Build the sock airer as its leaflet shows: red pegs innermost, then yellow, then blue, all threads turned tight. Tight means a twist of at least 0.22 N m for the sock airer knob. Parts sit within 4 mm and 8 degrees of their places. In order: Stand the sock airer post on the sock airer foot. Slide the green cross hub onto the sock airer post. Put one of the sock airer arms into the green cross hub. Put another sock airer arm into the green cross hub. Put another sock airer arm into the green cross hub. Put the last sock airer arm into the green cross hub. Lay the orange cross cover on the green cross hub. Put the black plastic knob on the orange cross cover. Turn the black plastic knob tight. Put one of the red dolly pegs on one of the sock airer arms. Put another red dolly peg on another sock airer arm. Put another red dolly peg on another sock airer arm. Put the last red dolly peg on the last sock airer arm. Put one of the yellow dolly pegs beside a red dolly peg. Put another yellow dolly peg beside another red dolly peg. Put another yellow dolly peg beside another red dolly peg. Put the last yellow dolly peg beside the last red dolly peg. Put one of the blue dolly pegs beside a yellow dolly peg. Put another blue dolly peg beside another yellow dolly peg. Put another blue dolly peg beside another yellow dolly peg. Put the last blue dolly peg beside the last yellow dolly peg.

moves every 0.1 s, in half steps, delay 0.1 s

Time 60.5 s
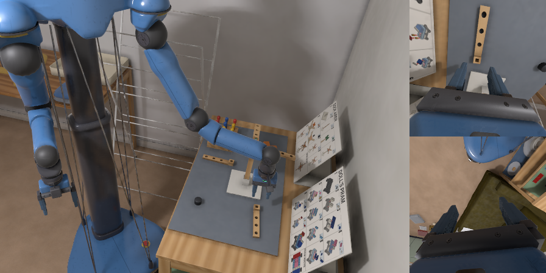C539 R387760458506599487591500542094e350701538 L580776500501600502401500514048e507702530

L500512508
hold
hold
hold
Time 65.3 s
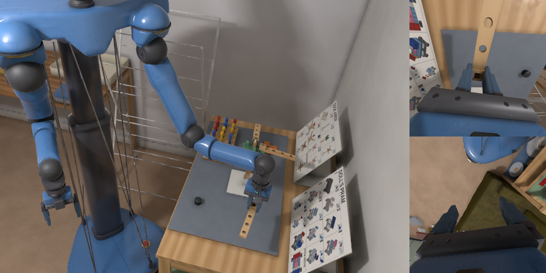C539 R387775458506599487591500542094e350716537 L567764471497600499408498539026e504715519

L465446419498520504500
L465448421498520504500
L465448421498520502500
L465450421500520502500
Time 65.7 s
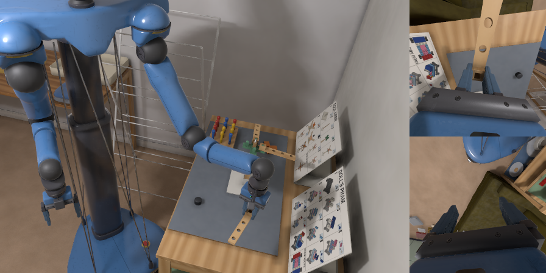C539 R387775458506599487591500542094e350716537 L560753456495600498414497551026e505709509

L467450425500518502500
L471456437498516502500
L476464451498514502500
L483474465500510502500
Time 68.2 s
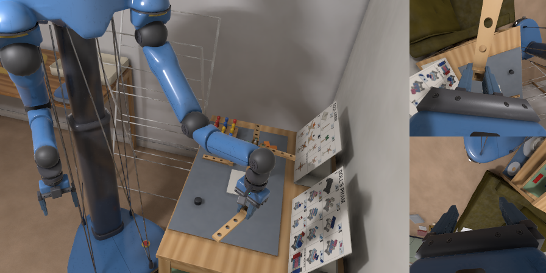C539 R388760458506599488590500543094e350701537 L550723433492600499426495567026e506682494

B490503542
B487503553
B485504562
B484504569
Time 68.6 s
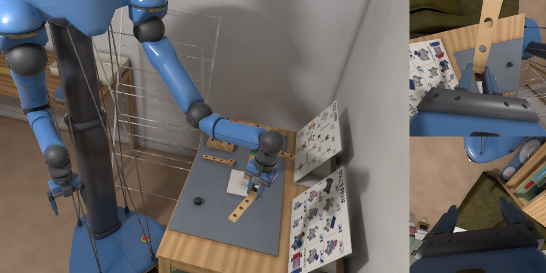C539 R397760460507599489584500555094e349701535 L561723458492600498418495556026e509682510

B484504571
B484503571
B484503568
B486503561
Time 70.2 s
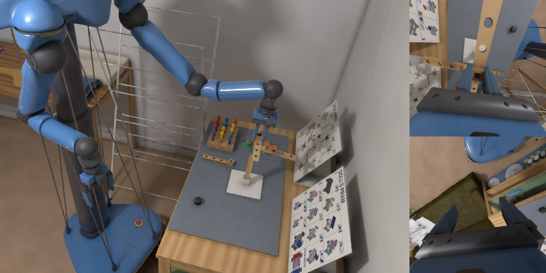C539 R420760474511599492558500581094e348701525 L573724532492600496403494523026e505682564

L490534504
L492532502502500502500
L496528502
L498522500
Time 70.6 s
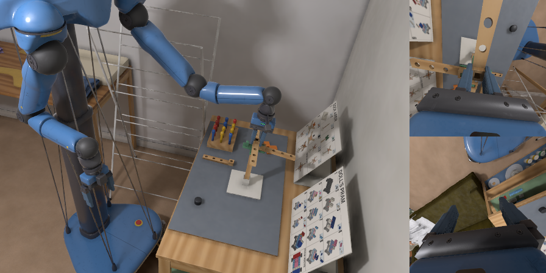C539 R420760474511599492558500581094e348701525 L572732533490599497403491522026e504684565

L498516502
L500508500
L500504500
hold
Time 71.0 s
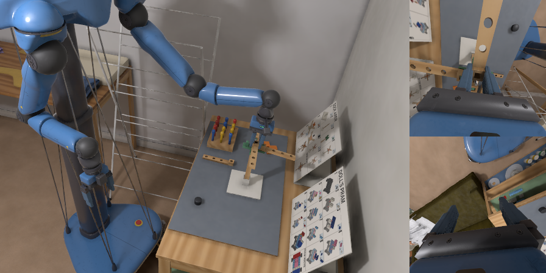C539 R420760474511599492558500581094e348701525 L571735533490599497403491522026e504685565

hold
hold
L500502500
L500508500498500502500
L500510500
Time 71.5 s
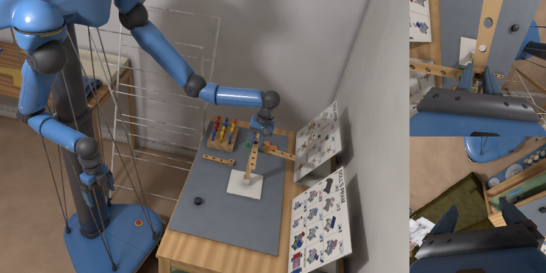C539 R420760474511599492558500581094e348701525 L571736533490599496403491522026e504685565

L500510500
L498510500500502500500
L498510500
L498510500
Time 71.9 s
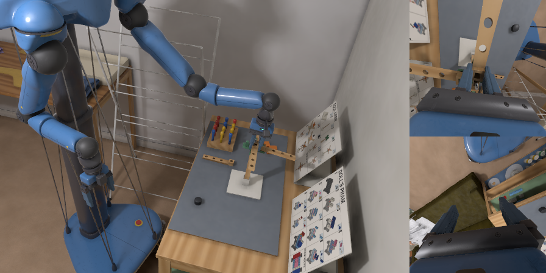C539 R420760474511599492558500581094e348701525 L571738533489599496403490523026e504685565

L498510500
L498510498
L500510498
L500508500
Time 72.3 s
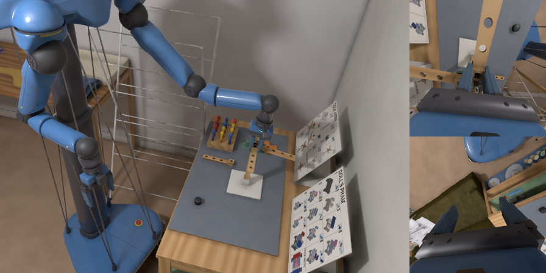C539 R420760474511599492558500581094e348701525 L571740533489599496403490523026e503685565

L498506500
L498506500500500500511
L500504500
hold
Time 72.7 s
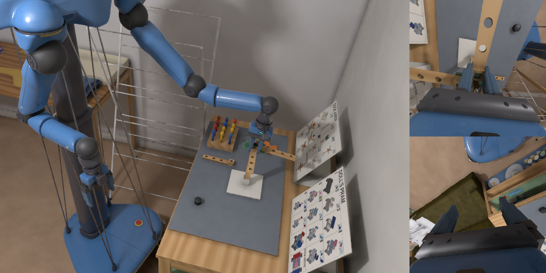C539 R420760474511599492558500581094e348701525 L571742533489599496403490523026e503685565

hold
hold
hold
hold
hold
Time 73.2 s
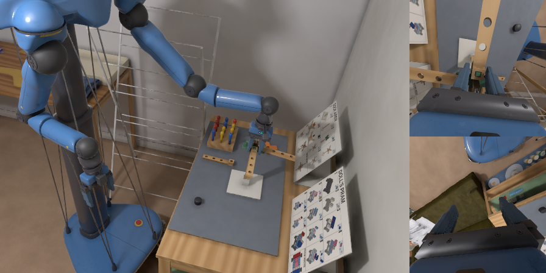C539 R420760474511599492558500581094e348701525 L571742533489599496403490523037e503685565

L498476500
L500450504500502498500
L501438516498512490500
L497442528497522482500
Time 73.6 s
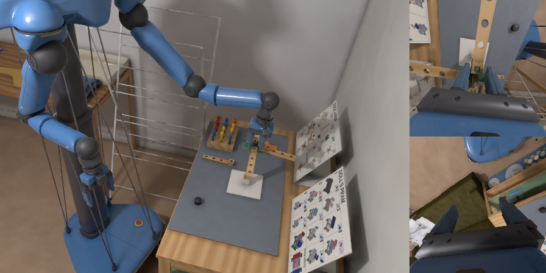C539 R420760474511599492558500581094e348701525 L571735533491599496403492524037e503685565

L493458536497528480500
L492476540497530480512
L490488542499532480500
L486496543501534482500
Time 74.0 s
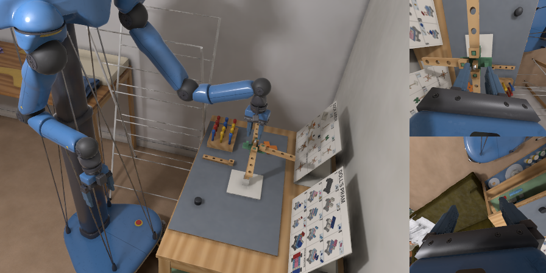C539 R420760474511599492558500581094e348701525 L570727541505600494411507544037e497693570

L482504543501536486500
L480512543502536488500
L478524543504536490500
L476532543506536492500
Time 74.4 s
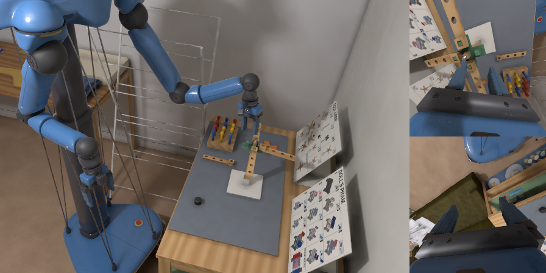C539 R420760474511599492558500581094e348701525 L566729551514599492427516567049e488701576

L478538541506536492500
L480544537508536494500
L483552535508536494500
L485556531508536494500
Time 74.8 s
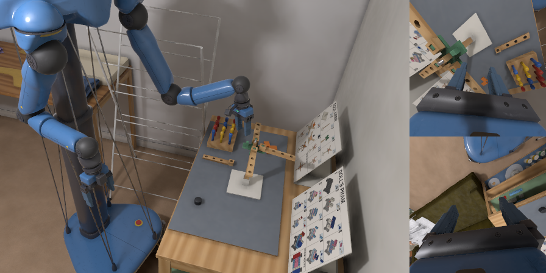C539 R420760474511599492558500581094e348701525 L561736559518598492446516583049e479707581

L487560531508536494500
L489562528508536494500
L489566526508536496500
L491568526508536494500
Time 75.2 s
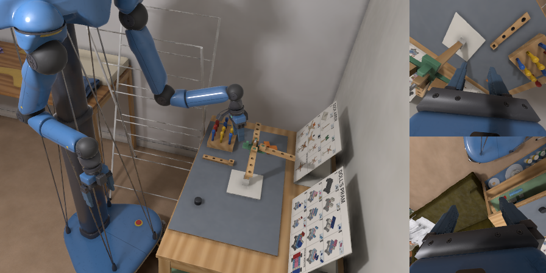C539 R420760474511599492558500581094e348701525 L558751566520598493475512596049e470711585

L493572524508536494500
L493574524510536494500
L495578524510536494500
L495586522508536494500
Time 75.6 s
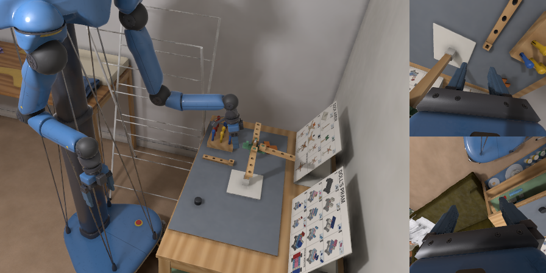C539 R420760474511599492558500581094e348701525 L557768572523597493503506600049e465713587

L497588518508532494500
L497584516506526496500
L496568510504518498500
L498550506502510498500
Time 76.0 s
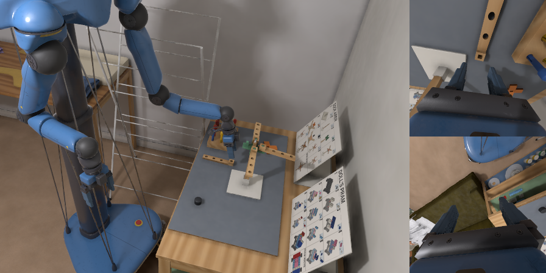C539 R420760474511599492558500581094e348701525 L556787575524597492526501597049e464713588

L500532502
L500520502
hold
L500502500
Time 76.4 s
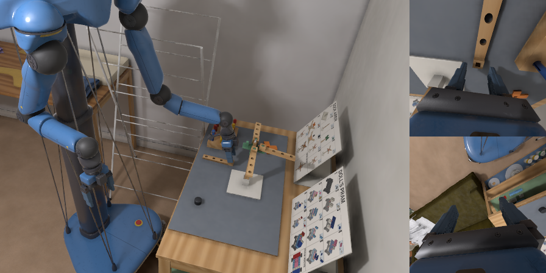C539 R420760474511599492558500581094e348701525 L556793576525597492528500596049e465713588

hold
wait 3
L498516500
L498534500502500500500
L500532500
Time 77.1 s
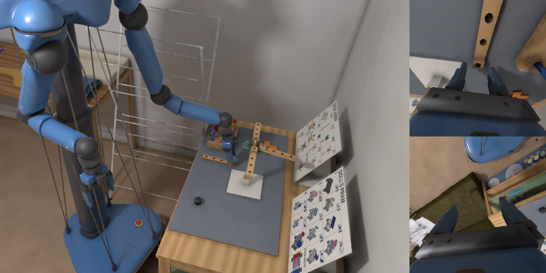C539 R420760474511599492558500581094e348701525 L556795576525597492528500596049e466713588

L502522500
L500516500
L500510500
hold
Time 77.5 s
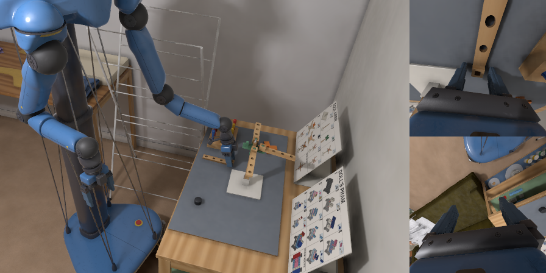C539 R420760474511599492558500581094e348701525 L556800576525597493528500596049e469712588

L500500500
L498500500500500500460
L500500500500500500460
L500500500500500500460
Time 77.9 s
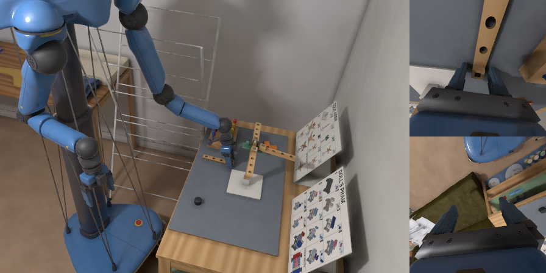C539 R420760474511599492558500581094e348701525 L556801576525597493528500596049e469712588

L500500500500500500460
L500500500500500500470
hold
hold
hold
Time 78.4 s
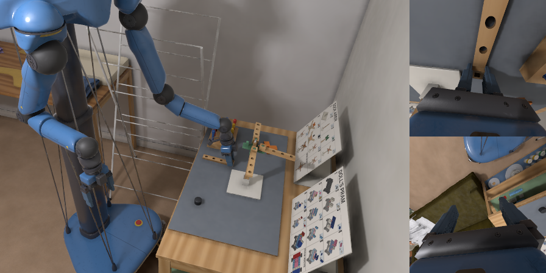C539 R420760474511599492558500581094e348701525 L556801576525597493528500596026e469712588

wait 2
L500474500
L500446498
L502422492
L505404482500498502500
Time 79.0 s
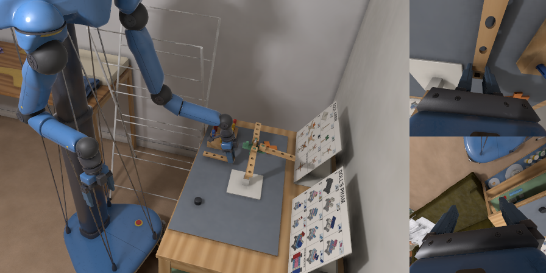C539 R420760474511599492558500581094e348701525 L556793576525597493528500596026e466713588

L507396474
L511394468500498504500
L514396463500498504500
L514398459502498504500
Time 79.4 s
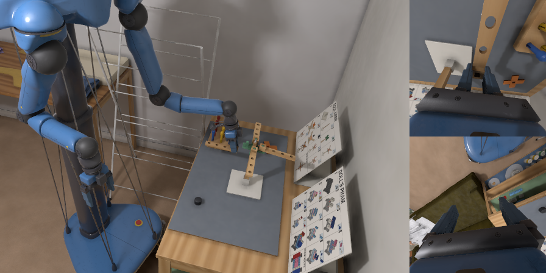C539 R420760474511599492558500581094e348701525 L558771570524597494527500596026e465713587

L514400457502498504500
L514400455500498504500
L514400453500496506500
L516402451
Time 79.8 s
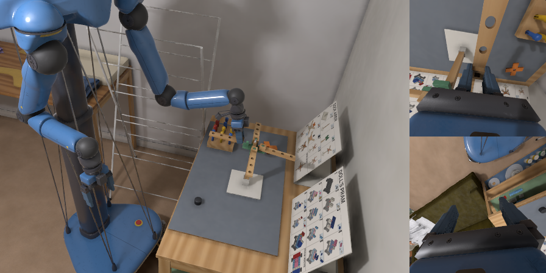C539 R420760474511599492558500581094e348701525 L561749560521598495525500597026e472710583

L516408445500498504500
L514418443500496506500
L512448445
L510480452500498504500
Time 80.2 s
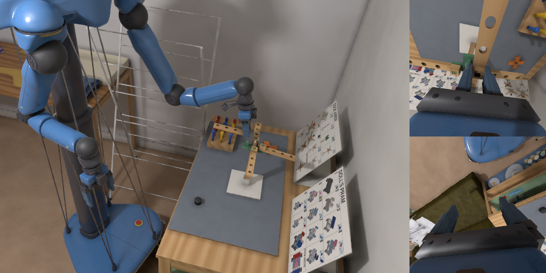C539 R420760474511599492558500581094e348701525 L564730548518598496522500598026e483704576

L505508470
L502522488
L500522498
L500516502
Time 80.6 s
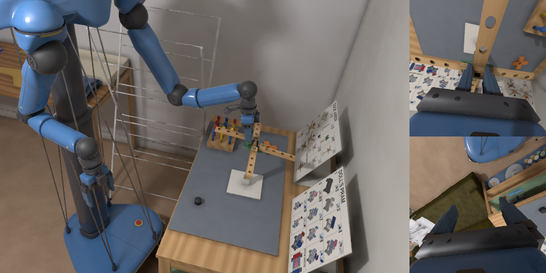C539 R420760474511599492558500581094e348701525 L565732543516599496522500598026e486702573

L500510502
L500506500
hold
hold
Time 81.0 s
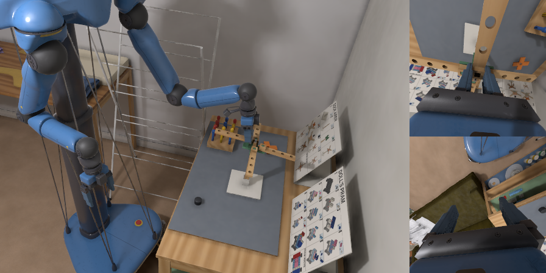C539 R420760474511599492558500581094e348701525 L565734543516599496522500598026e485702573

hold
hold
L500504500
L500508498
L498510498502500502500
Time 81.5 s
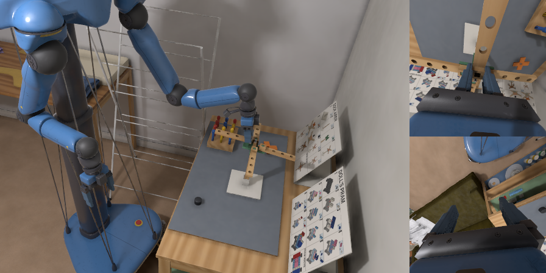C539 R420760474511599492558500581094e348701525 L565734543516599496522500598026e485702573

L498510500
L498510500500500500500
L498512502
L500512502
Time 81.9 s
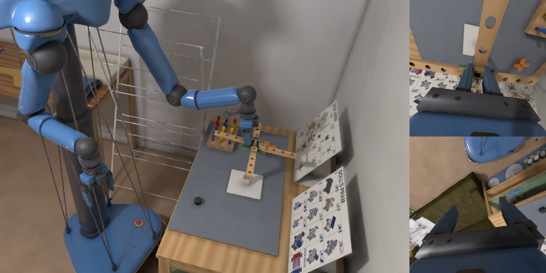C539 R420760474511599492558500581094e348701525 L565737543516599497522500598026e485702573

L502512500
L500510500
L500508500
L500508500
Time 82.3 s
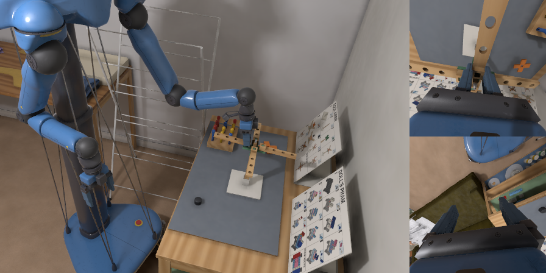C539 R420760474511599492558500581094e348701525 L565739543516599497522500598026e484703573

L500512500500500500511
hold
L502502500
hold
